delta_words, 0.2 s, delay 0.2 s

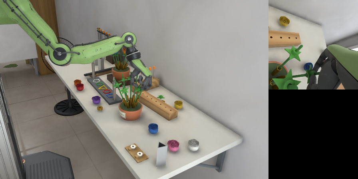R 28 477 950, -27 94 -21, 94 21 -25, 3, tips 18 34 105, 18 59 108, 7 45 62, -10 43 56. Base. Camera 1492, 1 45 89, 100 -2 0

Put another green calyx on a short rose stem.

R left 1 down 4 away 2 tipaway 0 close 3t501504498i501494497m500500500r500500500 B500500500
